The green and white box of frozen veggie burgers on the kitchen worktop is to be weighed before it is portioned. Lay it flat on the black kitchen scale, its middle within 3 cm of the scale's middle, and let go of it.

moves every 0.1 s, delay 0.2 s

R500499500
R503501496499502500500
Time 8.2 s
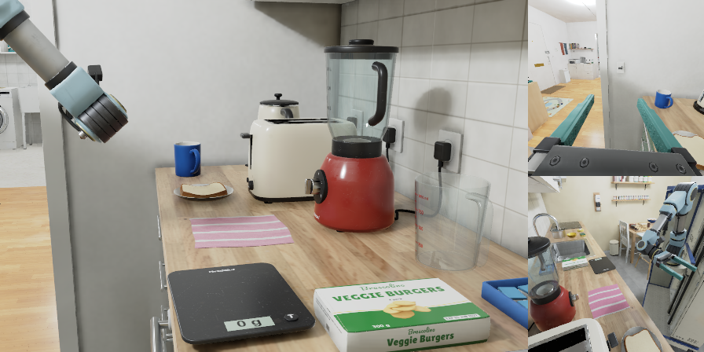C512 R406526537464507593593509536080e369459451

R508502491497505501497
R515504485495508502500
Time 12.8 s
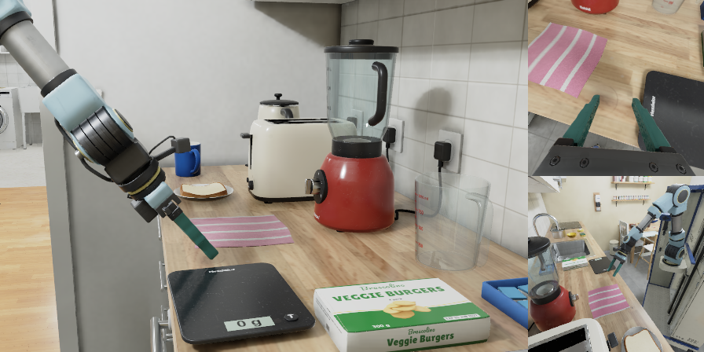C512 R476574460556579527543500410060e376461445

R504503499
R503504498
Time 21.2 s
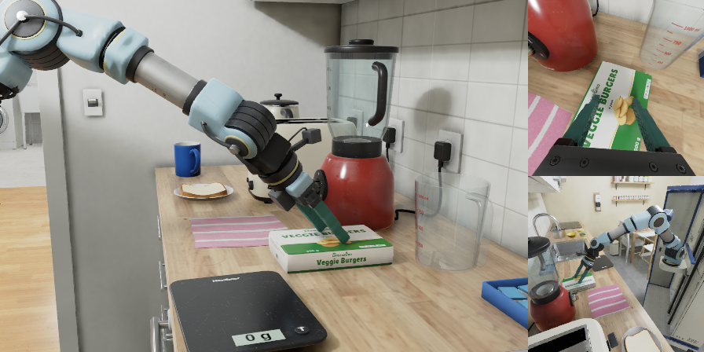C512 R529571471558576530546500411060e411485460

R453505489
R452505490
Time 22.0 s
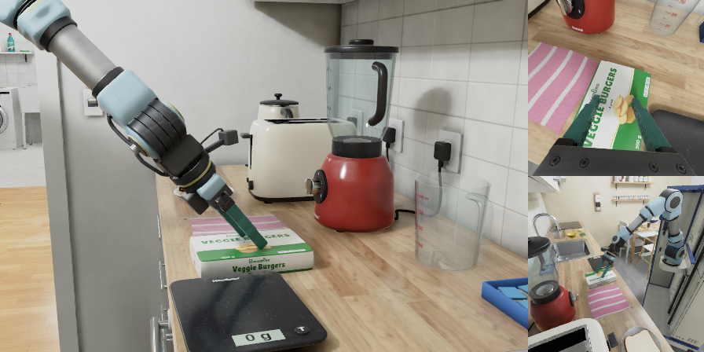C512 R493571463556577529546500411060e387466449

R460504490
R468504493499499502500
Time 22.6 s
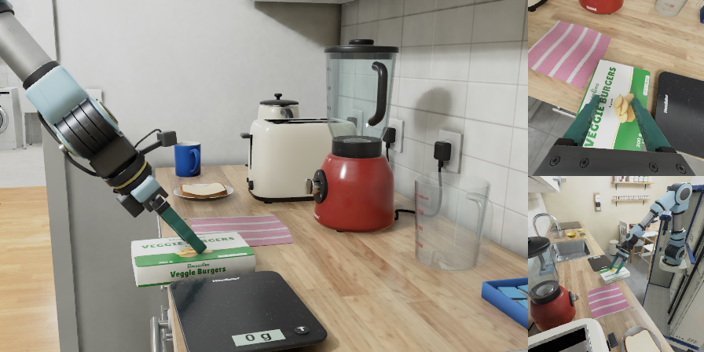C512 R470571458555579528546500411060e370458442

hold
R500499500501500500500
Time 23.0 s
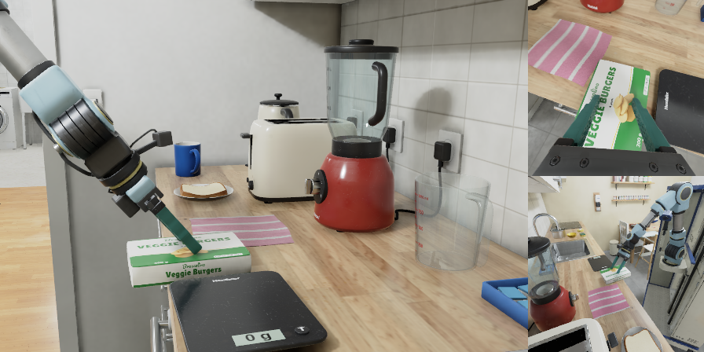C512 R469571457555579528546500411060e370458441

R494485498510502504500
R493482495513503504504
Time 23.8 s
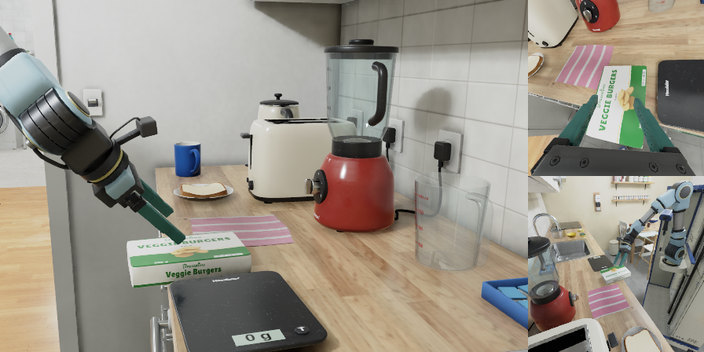C512 R463562453551570549538533413067e365457436

R486495484518504504500
R486495484518504505504
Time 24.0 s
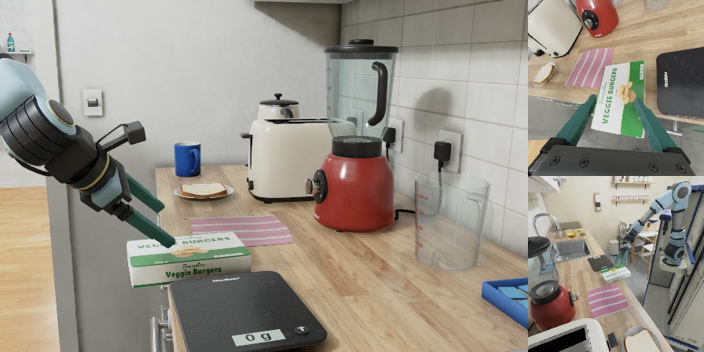C512 R459561450550565557533546418072e366457434

R487495484518504505500
R487496484518504505500
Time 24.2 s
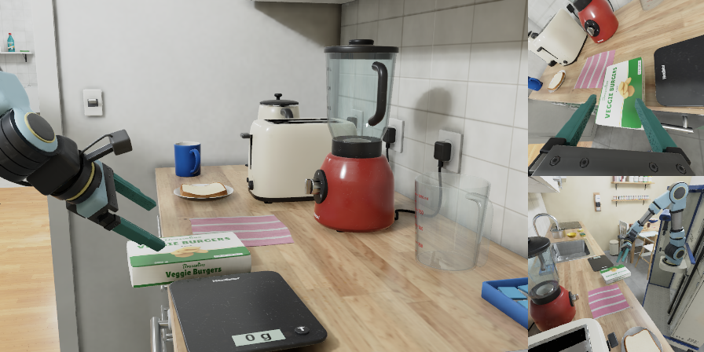C512 R456560446551558564529558424072e368457433

R487498485518504504500
R488500486518504504503
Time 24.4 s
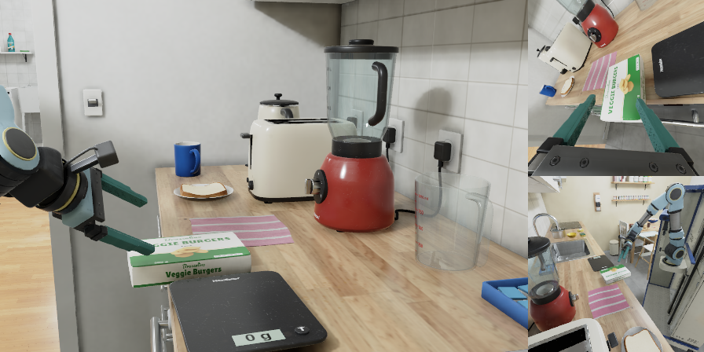C512 R454559443551551569525569431076e372458431

R490504488517504505500
R492507489517504505500
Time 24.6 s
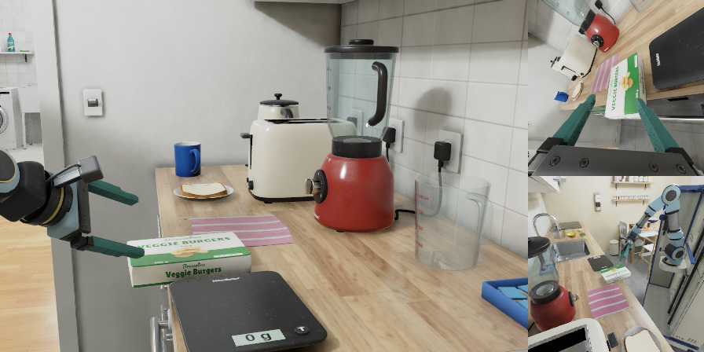C512 R451559439552543574520578441076e376460429

R493511491518505504500
R494515493518505504500
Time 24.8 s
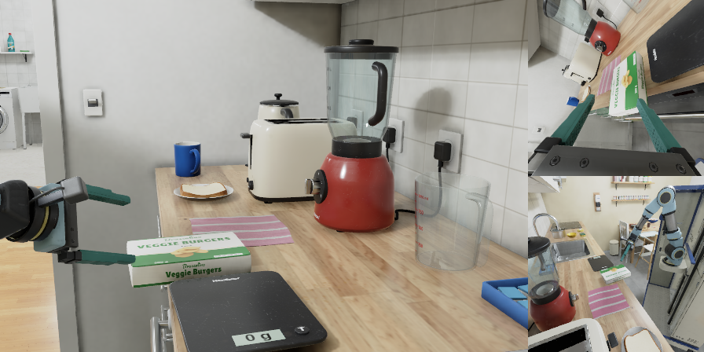C512 R448559437553535577516586451079e382462426

R497520496518504504500
R499524498518504505500
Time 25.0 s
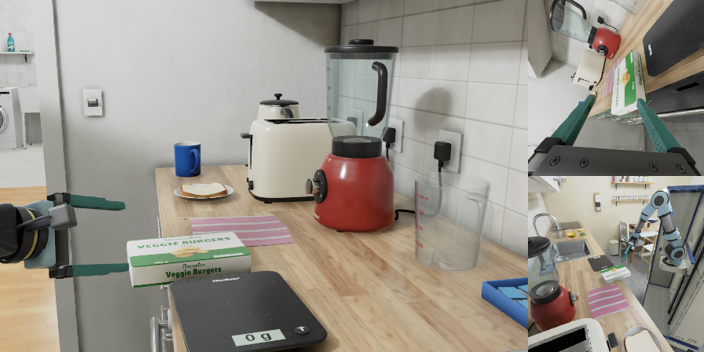C512 R447562435555526580511592462079e389466422

R499526499517504505500e539538473
R499525499515504504500e530536468
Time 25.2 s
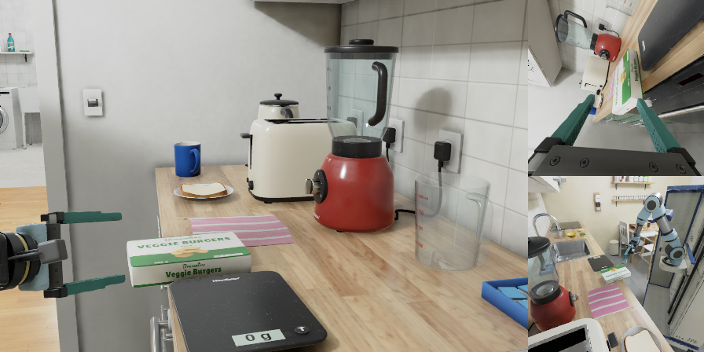C512 R446566434557517581507596474079e398473417

R500519500512503502500e519528471
R500512500508502502500e511519479
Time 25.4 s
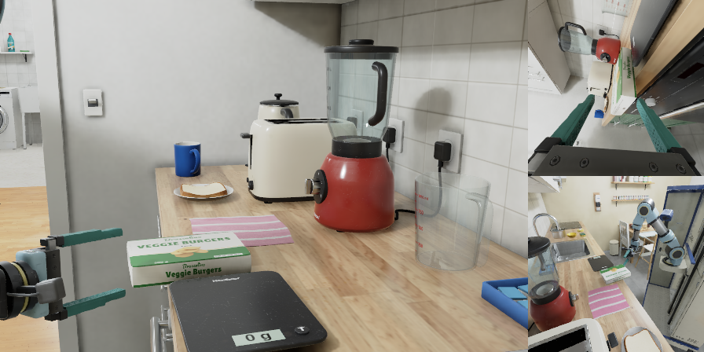C512 R446571434559509580503599487079e407481412

Re505509490
R499501500501500500500
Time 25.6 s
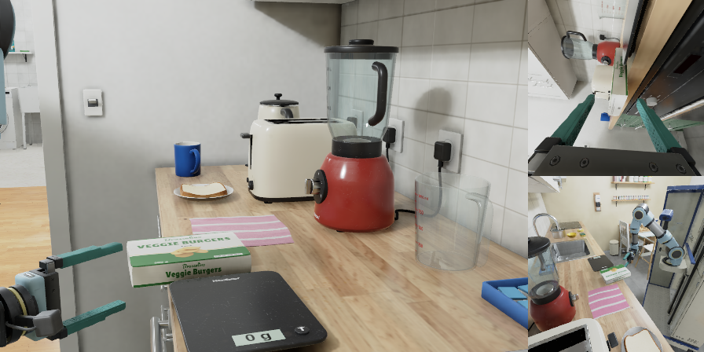C512 R446576433561502579501600497079e411487405

hold
hold
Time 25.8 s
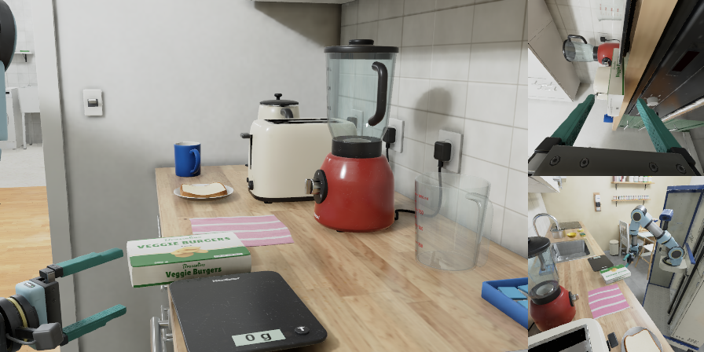C512 R446577433561500579500600500079e413489402

R504499506500500500496e496497498
R509499512e494495497
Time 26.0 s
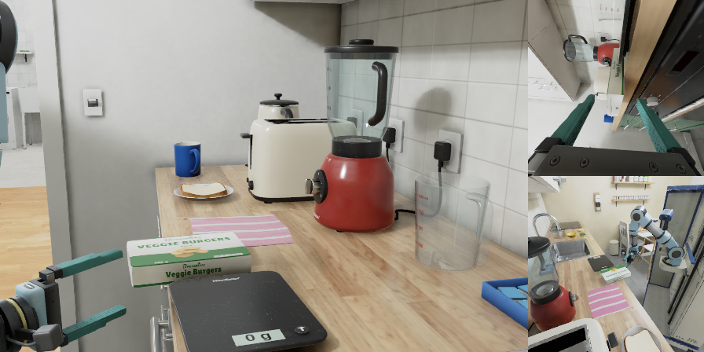C512 R446578433561500579500600500079e413490402

R511498516500500500494e496495503
R513498517
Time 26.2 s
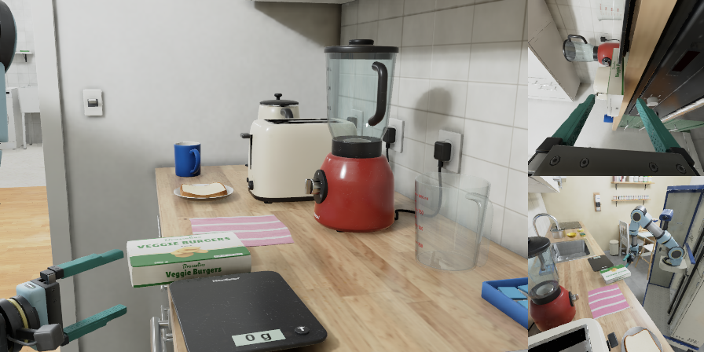C512 R447578434561500579500600500075e412490402

R514499519499500500494
R513498518
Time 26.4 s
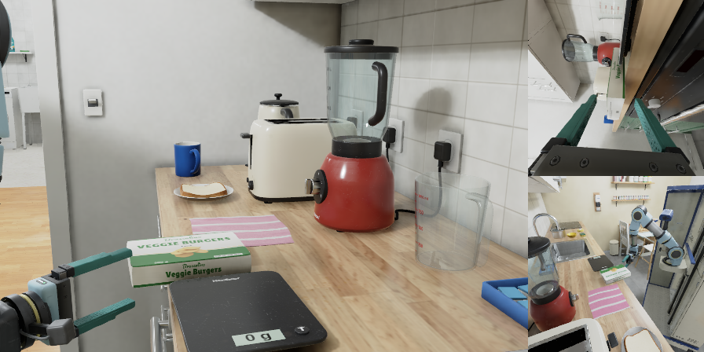C512 R449577438561499579500600501069e411489402

R511499516500500500494
R508499512
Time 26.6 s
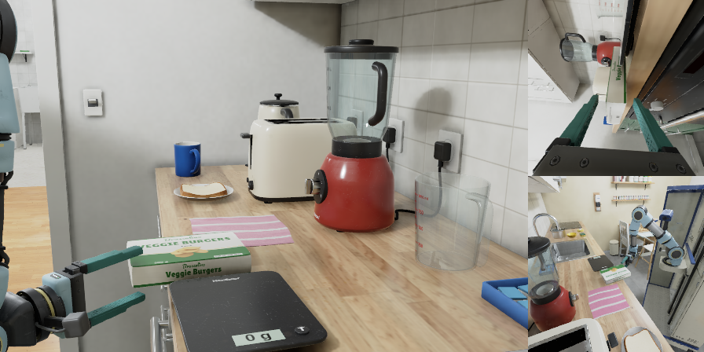C512 R452577442561500579500600500063e412488405

R505499507500500500496
hold
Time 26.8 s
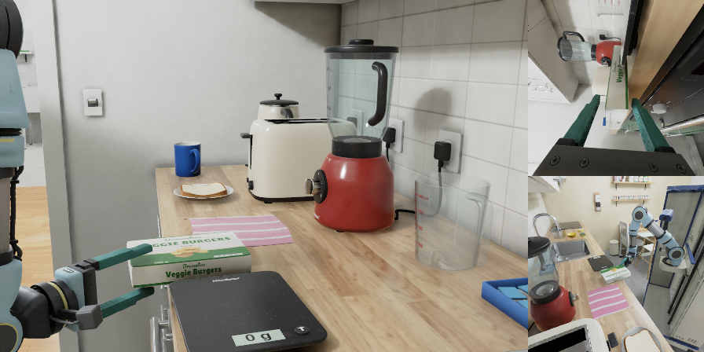C512 R455577445561500579500600500057e413488407

hold
R499500499500500500494
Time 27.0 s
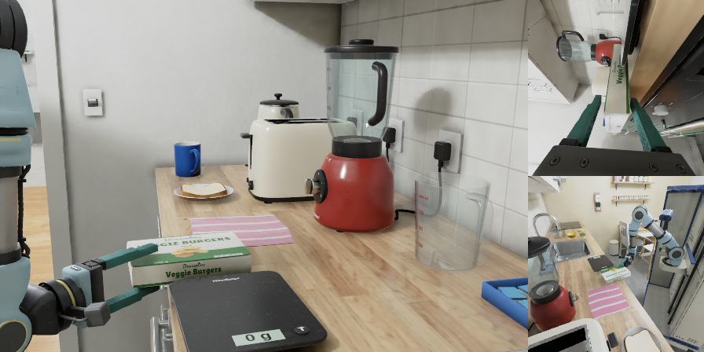C512 R456577447561500579500600500053e413488408

hold
R500499500500500500494
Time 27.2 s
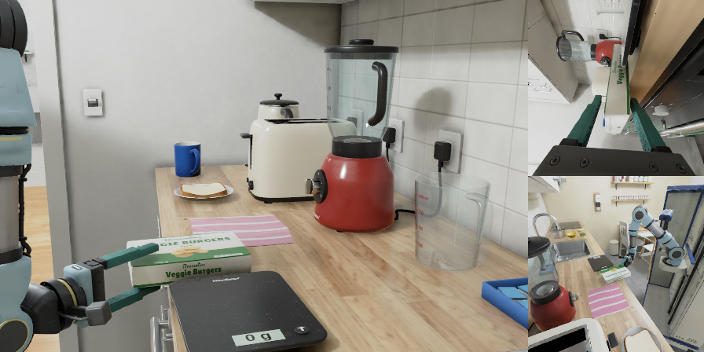C512 R456577447561500579500600500053e413488408

R500499500
R499499500500500500494
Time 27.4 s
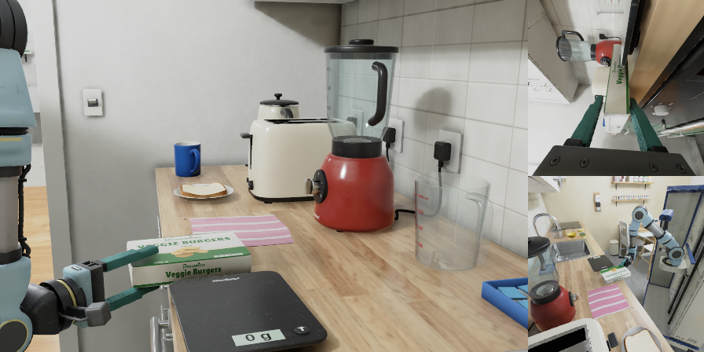C512 R456577447561500579500600500047e413488408

R499500500
R500499500500500500494
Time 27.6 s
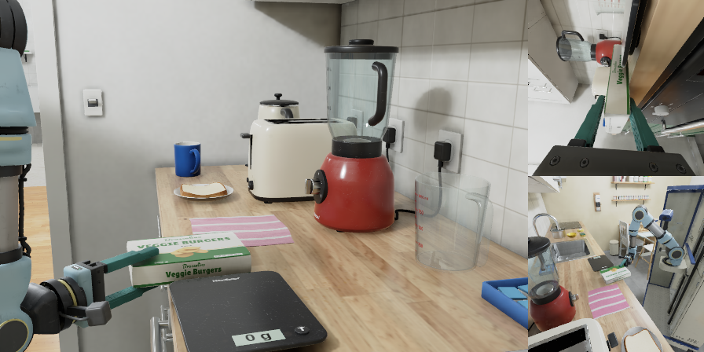C512 R456577447561500579500600500041e413488408

hold
R500497500500500500494
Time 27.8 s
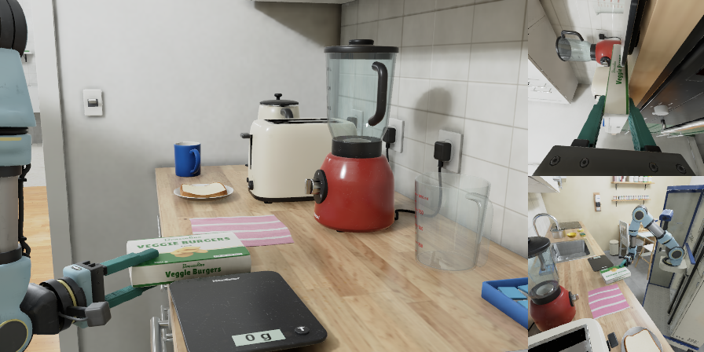C512 R456577447561500579500600500036e413488408

R500492500
R500486500
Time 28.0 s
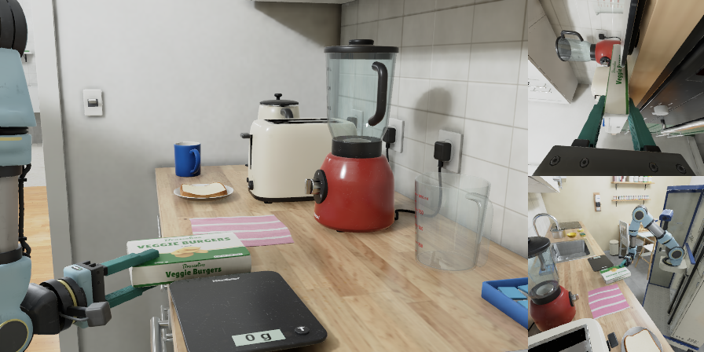C512 R456577447561500579500600500035e413488408

R501478501
R501474501
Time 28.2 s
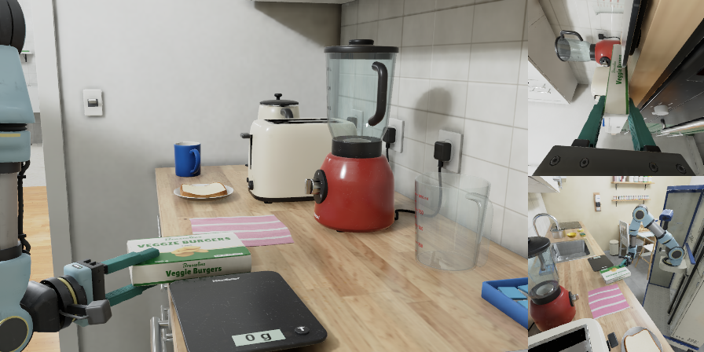C512 R457576447561501579499600499035e412486409

R501477501
R500483500502500498500
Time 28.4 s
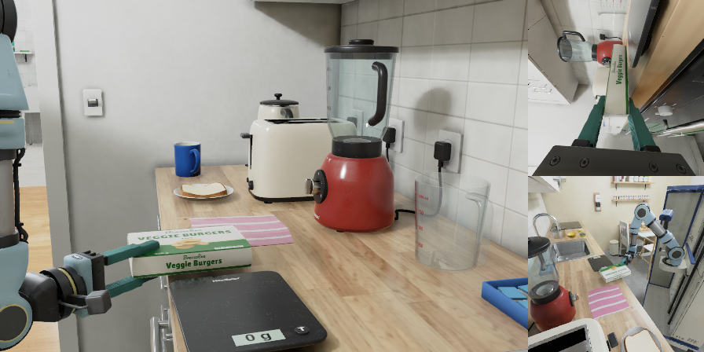C512 R457572447561501579499600499035e408483410

R500491500
R500496500
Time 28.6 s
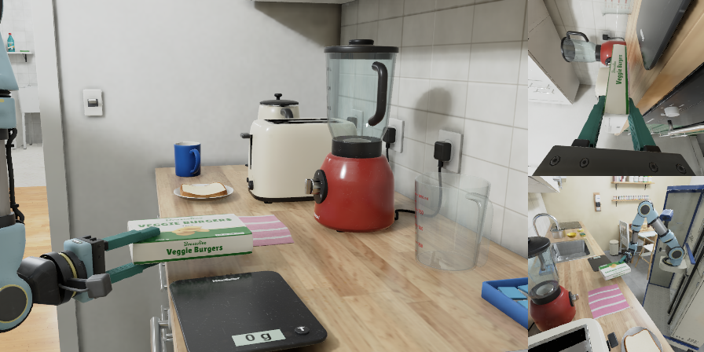C512 R457567447561501579499600499035e404478412

hold
hold
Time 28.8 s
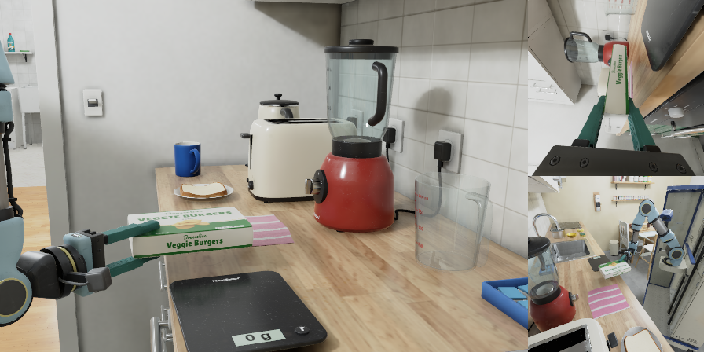C512 R457565447561500579500600500035e403478412

R502498491
R505498481500501500500
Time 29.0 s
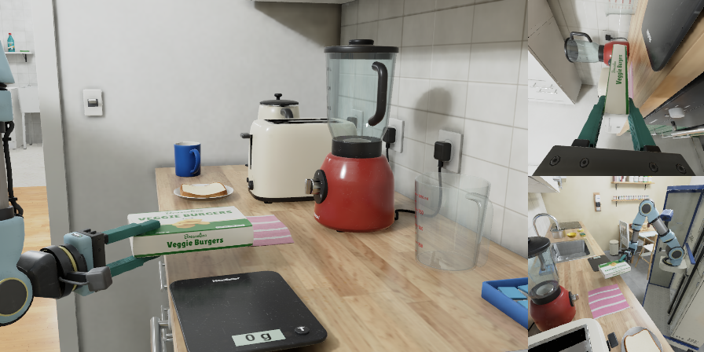C512 R457565447561500579500600500035e403478412

R508498469500501501500
R511497461
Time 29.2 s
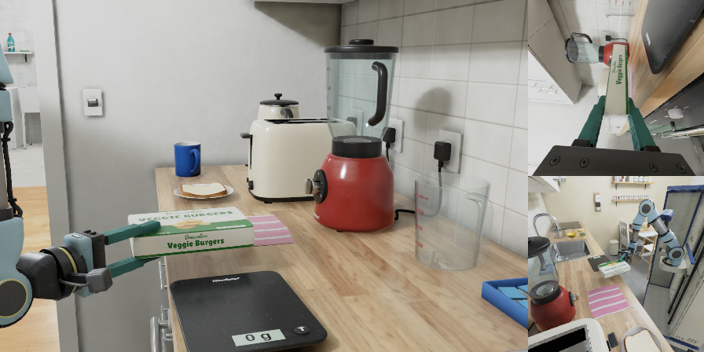C512 R458565445561500579500600500035e403478411

R512497455501501501500
R513497452500501501500e503507485
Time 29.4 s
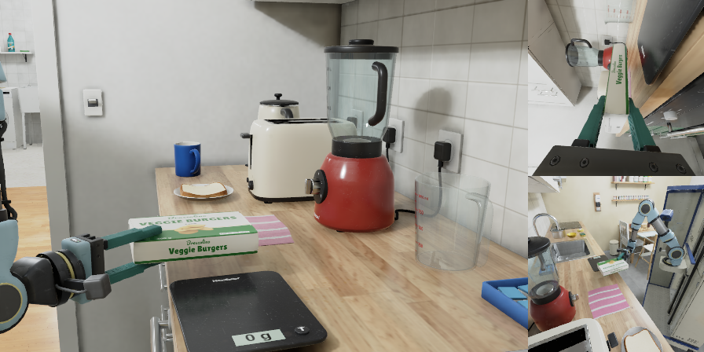C512 R460565437561501579499600499035e403478409

R513497451500501501500
R513498454500501501500
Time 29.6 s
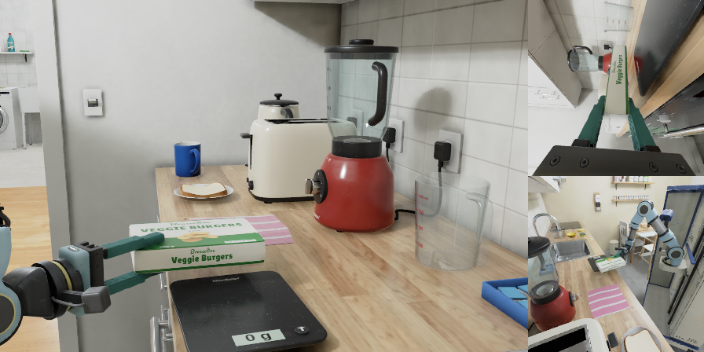C512 R463565428562502579497600499035e402479405

R511501461
R508504470501501500500
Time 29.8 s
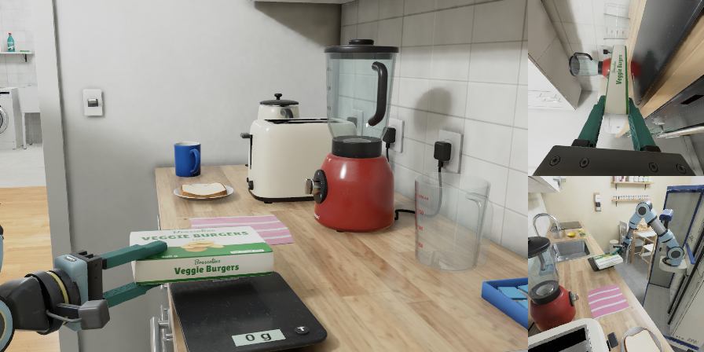C512 R465564417562504579496600499035e403481402

R506508478501501501500
R504508484
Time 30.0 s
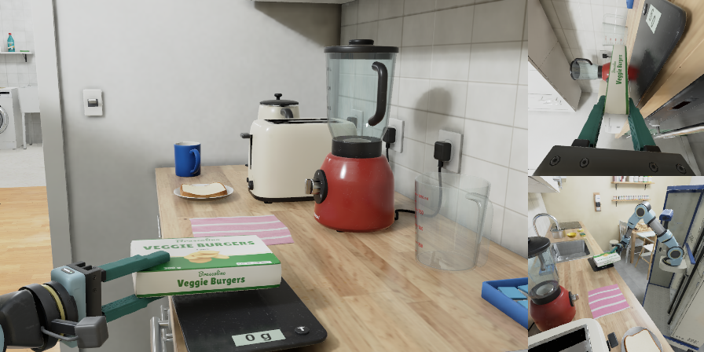C512 R468565409562504578495600498035e404483398

R502504493
hold
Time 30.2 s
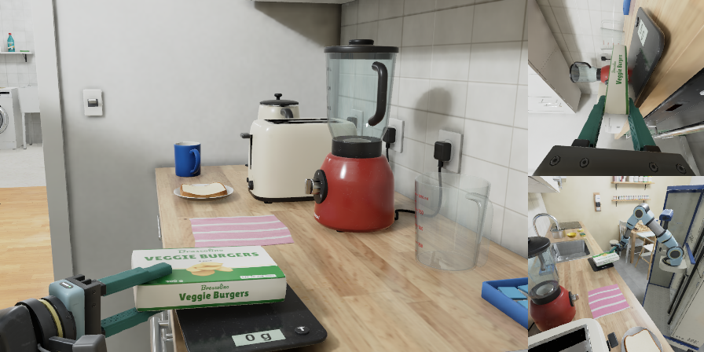C512 R469567405562505578494600499035e405486395

hold
hold
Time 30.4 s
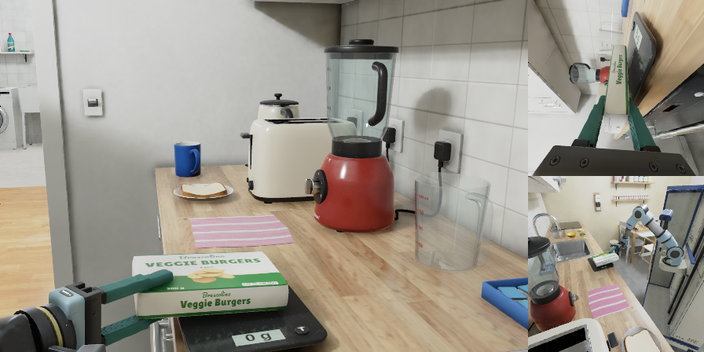C512 R469568404563505578494600499035e406488394

R499499500
hold
R499501500
R499503500
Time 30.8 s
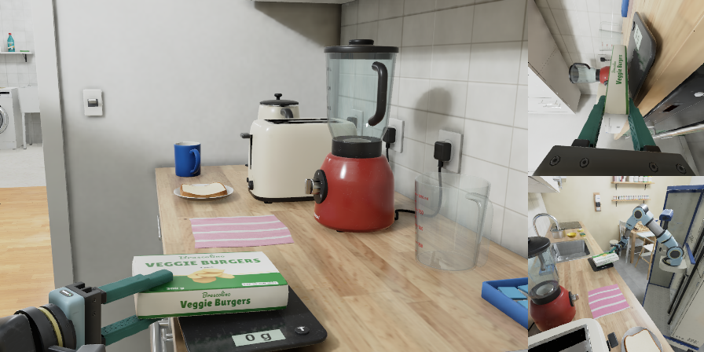C512 R469568404563505578494600499035e406488394

R499504500
R499503500500499500529
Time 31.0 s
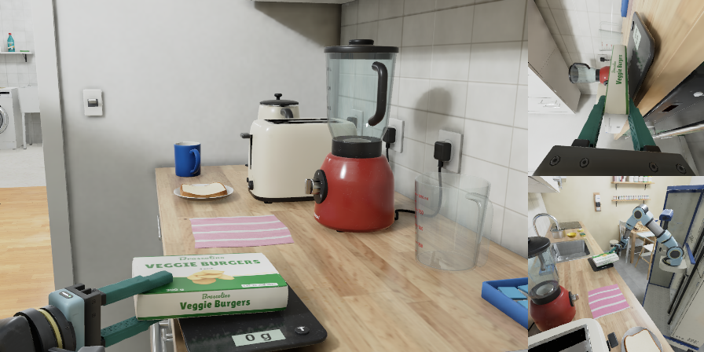C512 R469569404563505578494600499035e406488394

hold
R500500500
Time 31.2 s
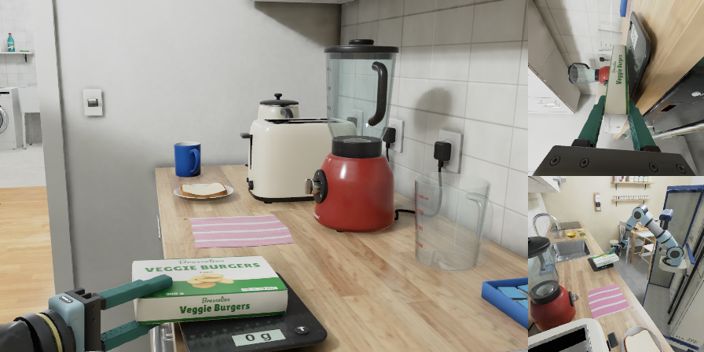C512 R469570404562505578494600499036e407489393

hold
hold
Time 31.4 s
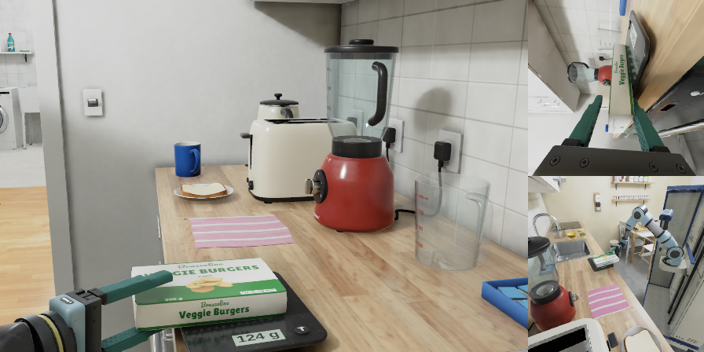C512 R469570404562505578494600498054e407489393

hold
R499500500
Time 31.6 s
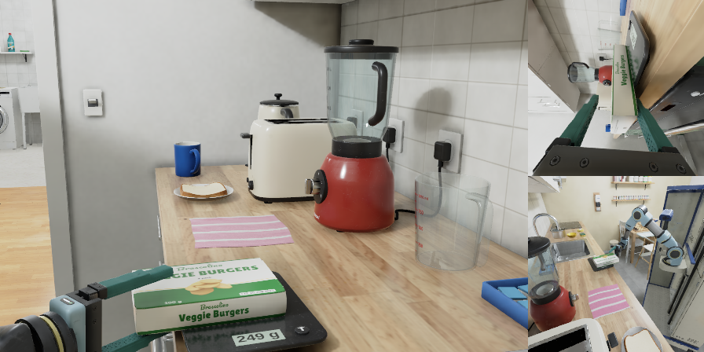C512 R469570404562505578494600499064e407489393

hold
hold
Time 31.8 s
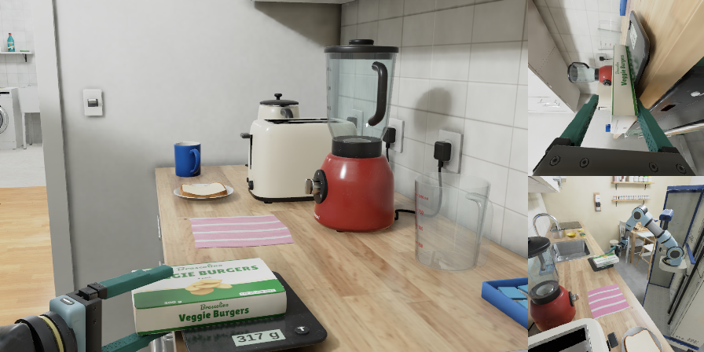C512 R469570404562505578494600499064e407489393

hold
R490499502
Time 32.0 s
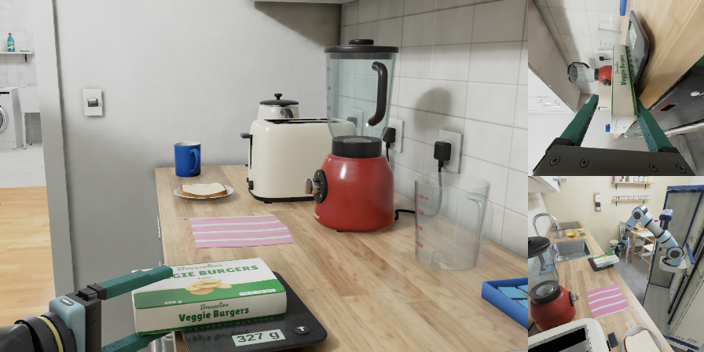C512 R469570404562505578494600499064e407489393

R479498503
R471498504
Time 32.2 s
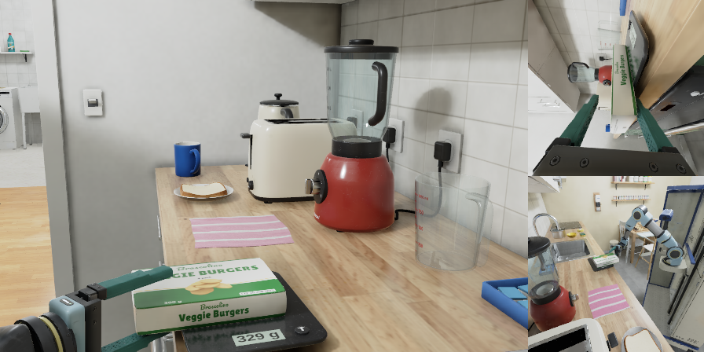C512 R469570404562505578494600499064e407489393

R468498505
R472498505
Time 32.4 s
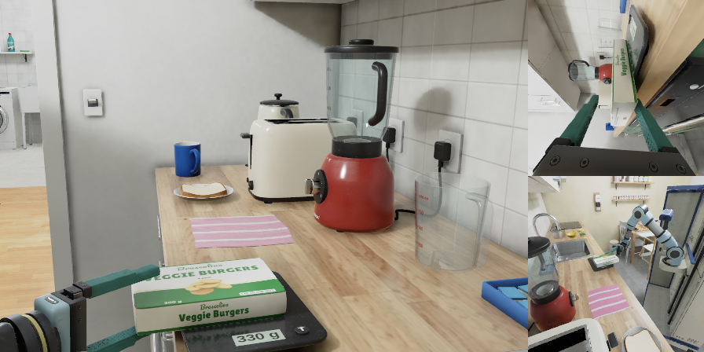C512 R463570404562505578494600499064e406488393

R477496504
R486490502e484489496
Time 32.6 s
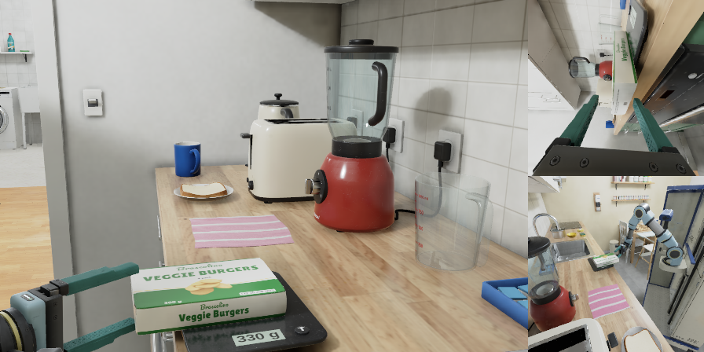C512 R456570406562505578494600499064e404486393

R494486501e483487498
R502487502
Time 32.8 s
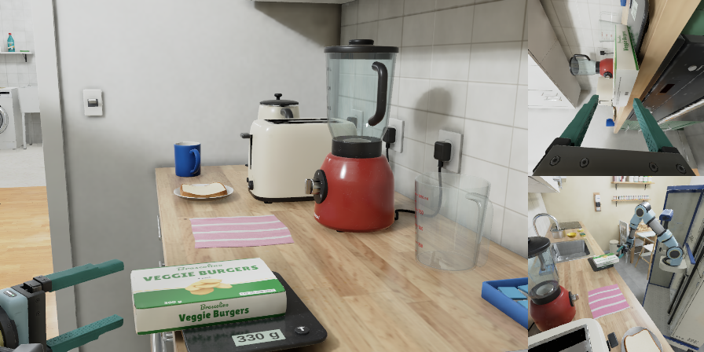C512 R452569406562505578494600499064e402485392

R508492504
R512495504
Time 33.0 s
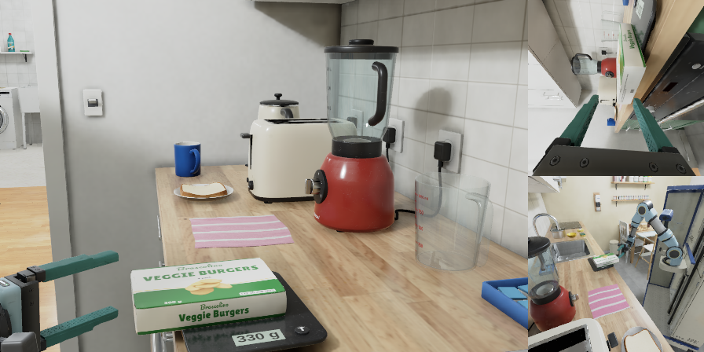C512 R452566406562505578494600499064e398482392

R515498505
R519499506
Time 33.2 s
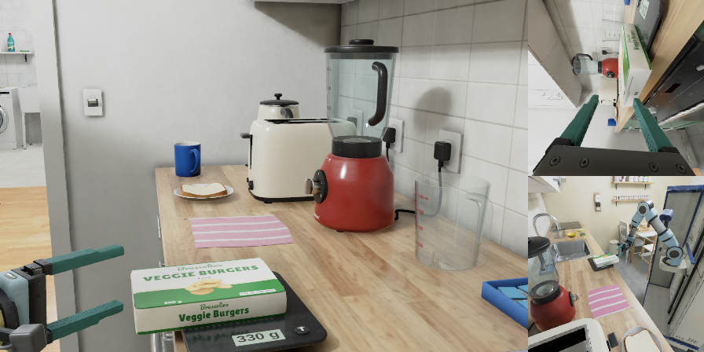C512 R454565407562505578494600499064e397481393

R523500507
R523500508
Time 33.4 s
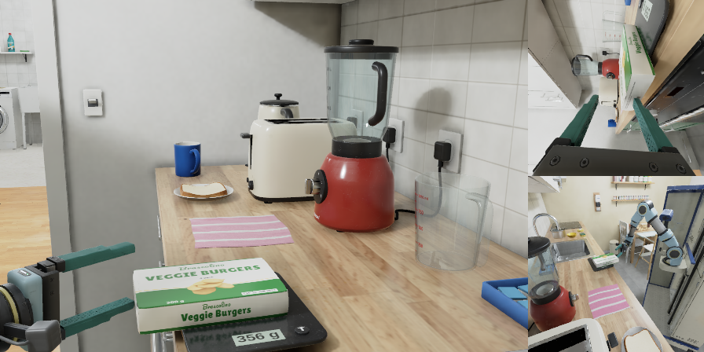C512 R457564408562505579494600499064e398481394

R519499507
R511499503
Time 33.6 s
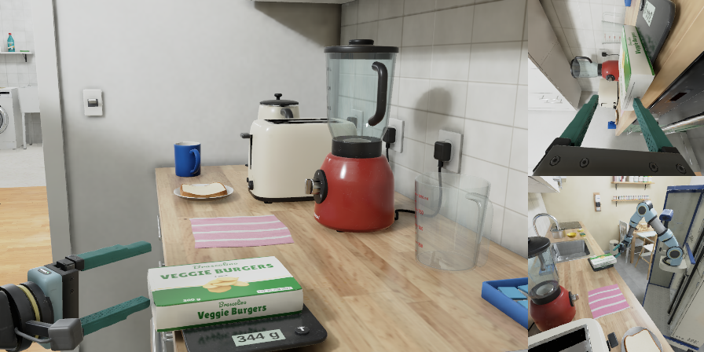C512 R463564410562505579494600499064e400482395

R504499502
hold
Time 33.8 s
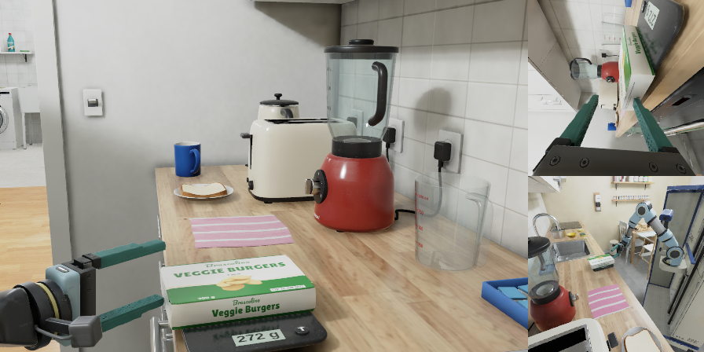C512 R466564411562505579494600499064e401482396

hold
hold
